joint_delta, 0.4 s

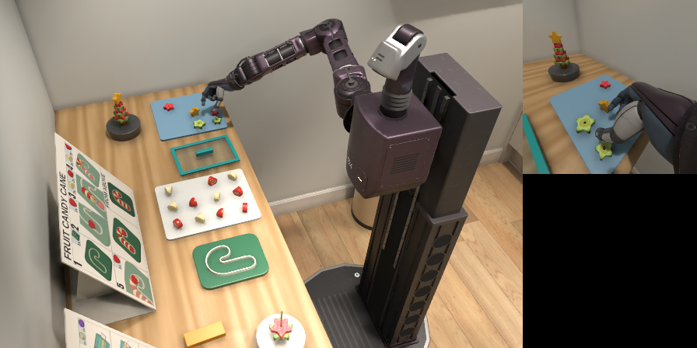R joints 77 106 -99 103 49 -25 101, 397 -540 924, 52 28 -81, 48 -88 0, 23, tips 12 15 104, 12 64 105, 6 37 62, -8 33 56, -18 33 50. Torso joints 642. Base. Camera 619 842 1968, -20 -69 -70, -96 28 0

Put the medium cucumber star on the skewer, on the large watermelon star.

R523448455480424497582499t500500500i500500500m500500500r500500500l500500500 B500500500
